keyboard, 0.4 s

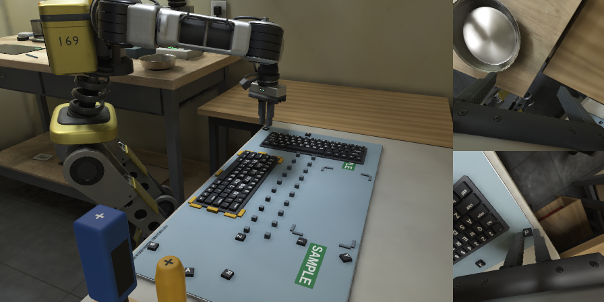R 122 416 1099, 0 100 0, -71 0 70, 18. L -174 216 1403, 0 100 0, 98 0 -19, 110. Base. Camera 452, 0 43 90, 100 0 0

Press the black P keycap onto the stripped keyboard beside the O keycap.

R> d2 f14
